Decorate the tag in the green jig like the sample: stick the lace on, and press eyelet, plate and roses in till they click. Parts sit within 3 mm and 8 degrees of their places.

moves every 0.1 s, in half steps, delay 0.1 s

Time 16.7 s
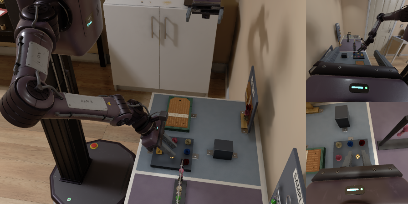C542 R515712422564576489484500401028e428614379 L546642524476507403403505524110e485626621

R498500500
hold
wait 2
R498518500
R498534500e514522505
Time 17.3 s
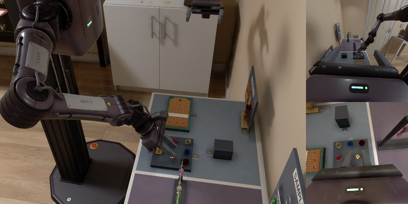C542 R516712422564576489484500401028e428614379 L546642524476507403403505524110e485626621

R498528500
R498516500
R498506500
hold
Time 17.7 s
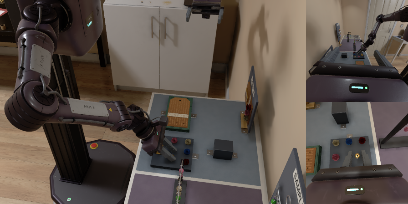C542 R516718422564576489483500401028e430618380 L546642524476507403403505524110e485626621

hold
R498498500500500500472
hold
hold
hold
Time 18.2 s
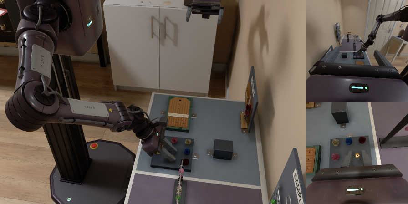C542 R516718422564576489484500401018e430618380 L546642524476507403403505524110e485626621

hold
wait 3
R498488500
R498476502
R500472518
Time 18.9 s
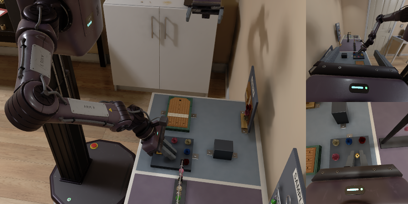C542 R516716422564576489483500401014e429617380 L546642524476507403403505524110e485626621

R499476538
R503482562
R507488580
R508494592
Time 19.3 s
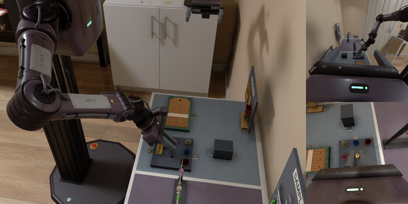C542 R516712430564576489484500401014e433618381 L545642524476507403403505524110e485626621

R506498596
R507498598
R507498600
R507500600
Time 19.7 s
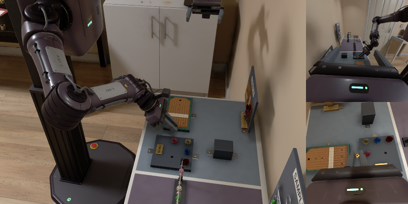C542 R518711451564576489484500401012e449625388 L546642524476507403403505524110e485626621

R507500598
R507500598
R506500596
R506502588
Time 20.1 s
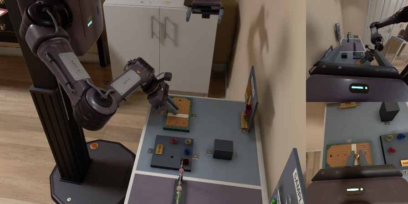C542 R521711474564576489483500401013e460642402 L546642524476507403403505524110e485626621

R505506580
R504508564
R502508546
R500508528
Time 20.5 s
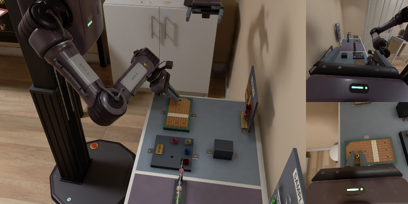C542 R522713492564576489483500401013e464654418 L546642525476507403403505524110e485626621

R499506516
R499502508
hold
hold
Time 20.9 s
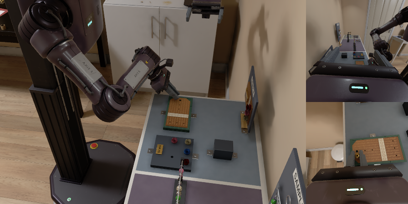C542 R523714497564576489483500401013e466655422 L546642524476507403403505524110e485626621

R498500498
hold
hold
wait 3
R504498498
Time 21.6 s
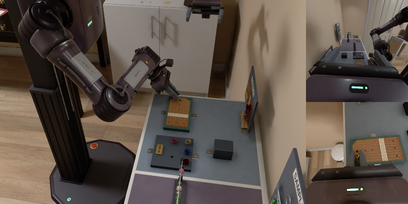C542 R523714497564576489484500401013e466655422 L546642525476507403403505524110e485626621

R512500497
R516500497
R516500497
R510500495
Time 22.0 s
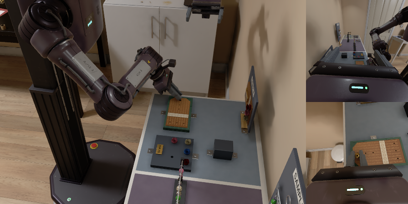C542 R526715496564576489483500401013e467654423 L546642525476507403403505524110e485626621

R504500498
R500502498
R498502498
R498504498
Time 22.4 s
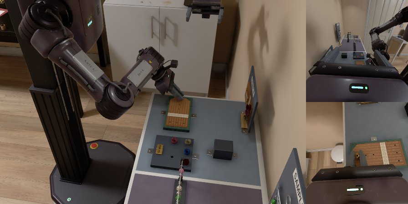C542 R527715496564576489484500401013e469652423 L546642524476507403403505524110e485626621

R500504498
R498504498
R498506498
hold
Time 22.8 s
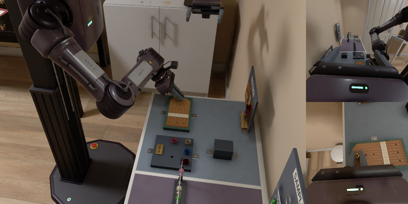C542 R527717496564576489483500401013e469652423 L546642525476507403403505524110e485626621

hold
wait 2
R496500500500498500510
R496498500500498500507
hold
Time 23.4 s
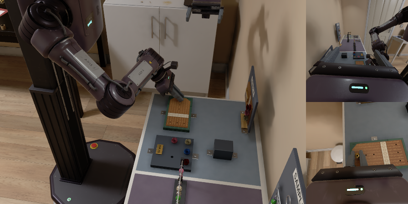C542 R527717496565576489484500401013e470651423 L546642524476507403403505524110e485626621

R498500498
R498498498
R498490498
R498486498
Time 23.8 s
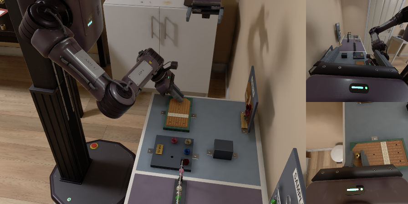C542 R527717496564576490484500401020e470651422 L546642525476507403403505524110e485626621

R498490498
hold
hold
R498498498500500500486
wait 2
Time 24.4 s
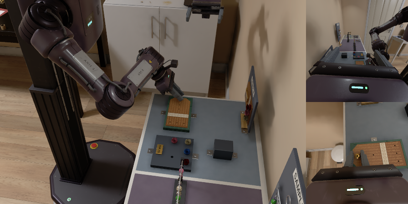C542 R527715496564576490484500401020e469652422 L546642525476507403403505524110e485626621

hold
hold
hold
hold
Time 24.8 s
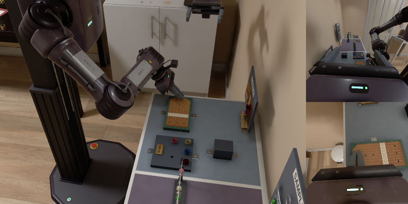C542 R527715496564576490484500401003e469652422 L546642524476507403403505524110e485626621

R498502498
R498508498
R498512498
R498514498
R496520496
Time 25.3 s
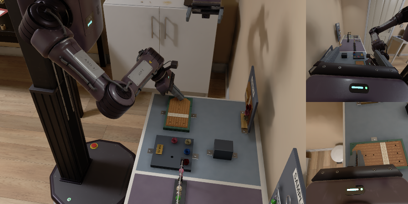C542 R527716496565575490484500401003e470651422 L546642524476507403403505524110e485626621

R496524496
hold
R496524496500500504500
R496512498
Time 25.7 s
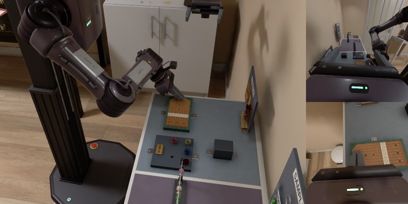C542 R527716496566575489484500401003e471650422 L545642524476507403403505524110e485626621

R498502500
R498500500
hold
hold
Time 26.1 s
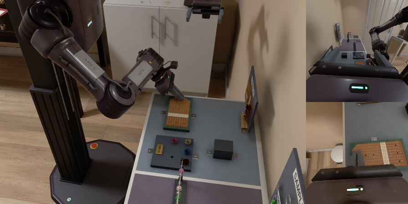C542 R527716496565575489484500401003e470651422 L546642524476507403403505524110e485626621

hold
R496490500
R496478496500502500531
R490474479502514502500
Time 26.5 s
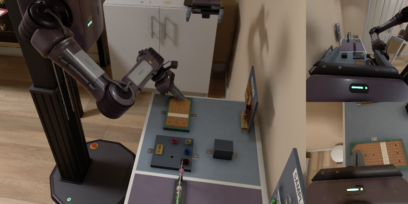C542 R527716496565576490484500401003e469652422 L546642525476507403403505524110e485626621

R484474457504528502500
R476480432504542502500
R470488412504554502500
R465496399504564504500
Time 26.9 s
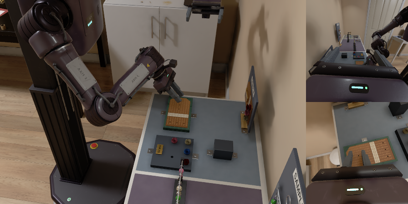C542 R524710485559577476460502409034e450668425 L546642525476507403403505524110e485626621

R462498393504570504500
R458500391504572504500
R458500391506572503500
R456500393506572503500
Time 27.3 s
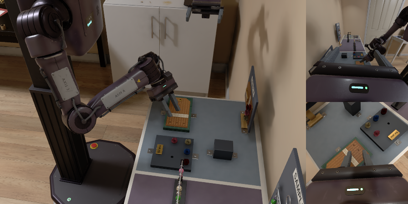C542 R517710464540580456423503436034e436676428 L546642525476507403403505524110e485626621

R457500397504572504500
R460502407504566504500
R465504417504558504500e485498487
R472504434504546504500e494486460
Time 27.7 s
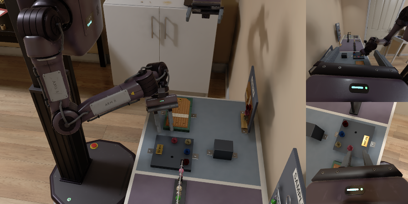C542 R507711439507584446401502490034e424678430 L546642524476507403403505524110e485626621

R479504450502534502500e503478447
R485504467500524500500e511476445
R490504481500514500500e516476450
R493502489502506500500e511482471
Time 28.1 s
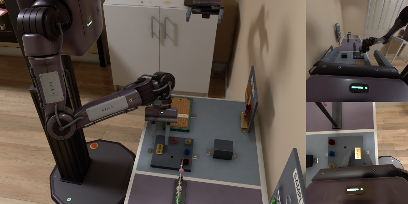C542 R503712430493584447401500513034e425675421 L546642524476507403403505524110e485626621

R495500494502504500500e505492490
R496500498
hold
hold
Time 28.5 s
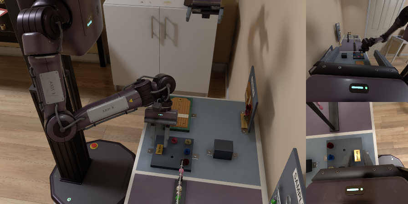C542 R502712428491585448401500516034e426672417 L546642524476507403403505524110e485626621

hold
hold
R500516502
R500530502
R500526500
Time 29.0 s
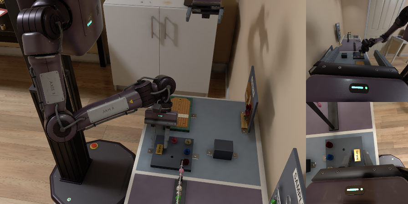C542 R502715429491585448401500516034e426672417 L546642524476507403403505524110e485626621

R498514500
R498506500
hold
hold
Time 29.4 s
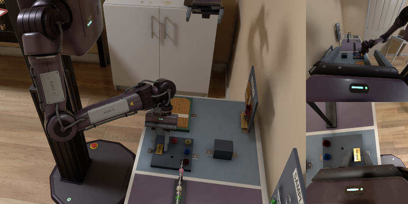C542 R503718429491585448401500516034e426673418 L546642524476507403403505524110e485626621

R498498498500500500466
hold
hold
hold
hold
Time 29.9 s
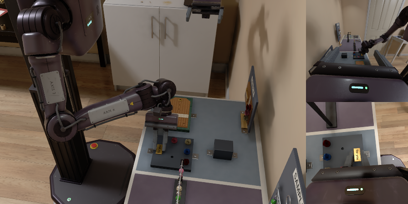C542 R503718429491585448401500516020e426673418 L546642524476507403403505524110e485626621

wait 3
R498494498
R498486498
R498480500
R498476500500496500500
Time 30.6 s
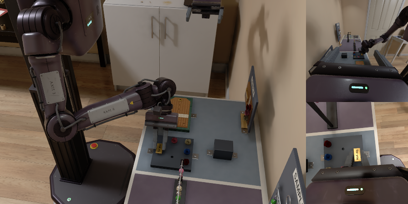C542 R503715429491585448401500516020e426673418 L546642524476507403403505524110e485626621

R503476506500484500500
R507480515500470500500
R512488527500452498500
R517494533500436498500
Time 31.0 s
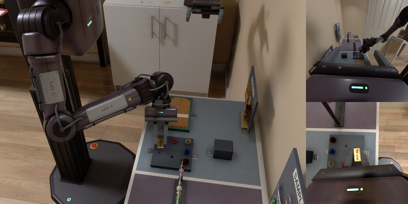C542 R504711432500585447400500499020e425672417 L546642524476507403403505524110e485626621

R519496538500426500500
R520498544500422500500
R520500548500420500500
R520500548502420500500
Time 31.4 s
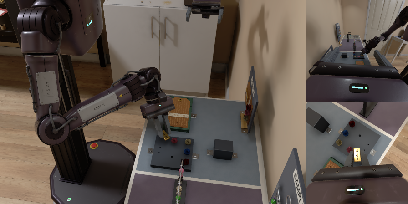C542 R509711441529584455417500444020e421670412 L546642524476507403403505524110e485626621

R519500551502420500500
R517500551502420500500
R516498549500420500500
R516498549500424498500e473524539
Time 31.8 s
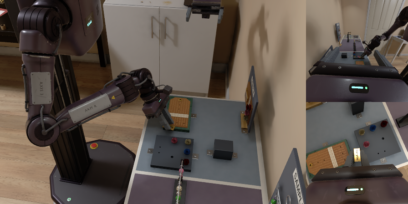C542 R513711452549585481465500406020e415669410 L546642524476507403403505524110e485626621

R516500549502426498500e490528547
R516500547502428500500
R514498543500428500500
R512500541500430500500
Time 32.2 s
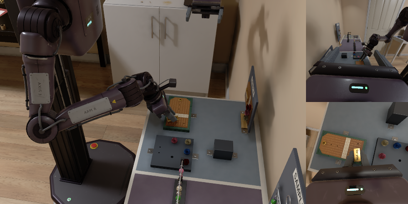C542 R518711463552584512522500402020e412674418 L546642525476507403403505524110e485626621

R512500543500430502500e568498500
R512500543500428502500
R510498541500428500500e588472476
R508498539500430500500e593454460
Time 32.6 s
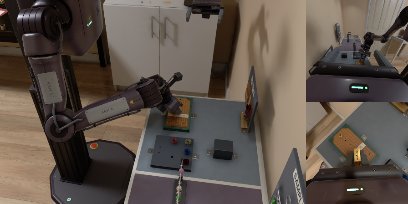C542 R521711473538585537570500428020e426673418 L546642524476507403403505524110e485626621

R507502534500436500500e591446464
R507506530500442500500e584446474
R504510522500454500500e569456488
R501510516500466500500e552468497
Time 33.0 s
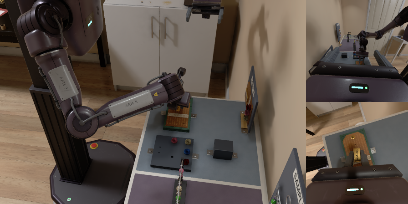C542 R523712481517585550595500468020e445662411 L546642524476507403403505524110e485626621

R499508510502478500500e536478501
R499504506502488500500e524484502
R498502502500494500500
Re512490499
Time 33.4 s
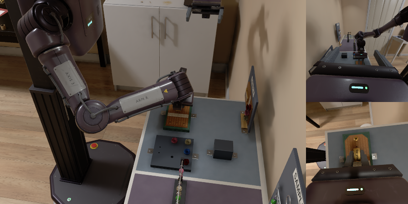C542 R523714483509585553599500484020e453657410 L546642524476507403403505524110e485626621

R498500498
hold
hold
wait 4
R498498500500498500500
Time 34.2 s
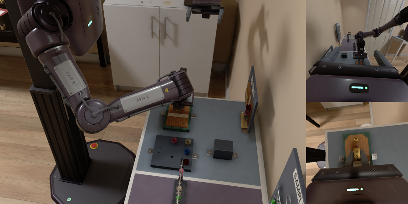C542 R523714483508585552599500484020e454656409 L546642524476507403403505524110e485626621

hold
hold
hold
R499500506
R499500512e510494503
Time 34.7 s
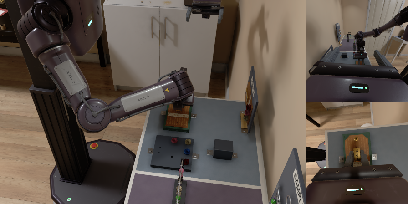C542 R523714483508585552599500484020e454656410 L546642524476507403403505524110e485626621

R501500514e514490501
R501500514e512492501
R499500510e508496503
R499500506
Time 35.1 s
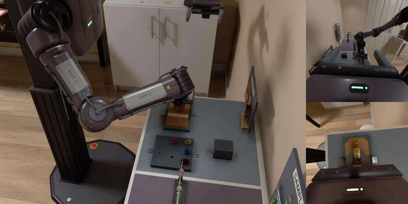C542 R524715487508585552599500484020e456654410 L546642524476507403403505524110e485626621

R498504502
R498506498
R496506498
R496504498
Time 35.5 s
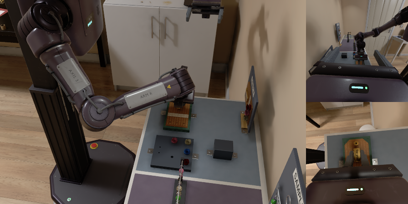C542 R524715488508585552599500484020e457655411 L546642524476507403403505524110e485626621

R498506498
R498508498
hold
hold
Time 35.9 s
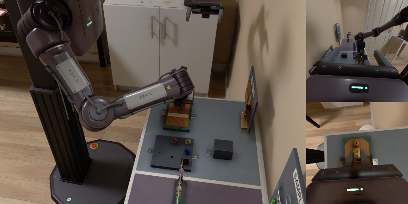C542 R524716488508585553599500484020e457655411 L545642525476507403403505524110e485626621

R498502498
R498496498
R498494498
R496496498
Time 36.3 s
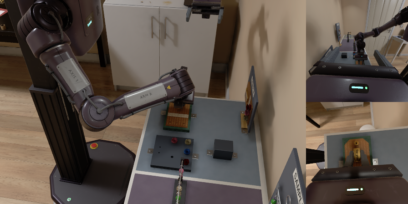C542 R524716488508585553599501484020e457655411 L546642524476507403403505524110e485626621

R496500496
R496504498
R498506498
R498506498
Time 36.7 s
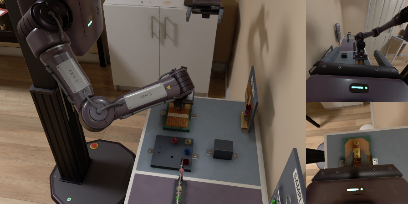C542 R524716487508585552599500484020e457655411 L546642525476507403403505524110e485626621

hold
R498500500
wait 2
R496504498
R496510500
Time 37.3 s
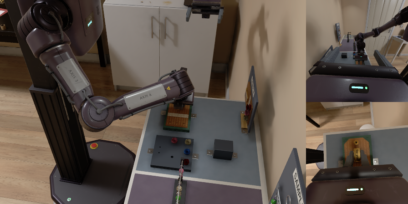C542 R524717487508585552599500484020e457655411 L546642524476507403403505524110e485626621

R494514501
R494518501
hold
hold
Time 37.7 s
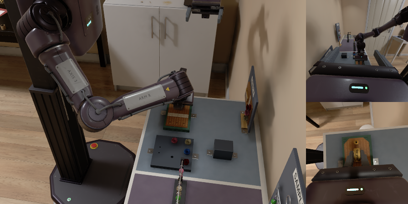C542 R524717487509584553599500484020e456655411 L545642524476507403403505524110e485626621

R496508500
R498502498
R498500498
hold
hold
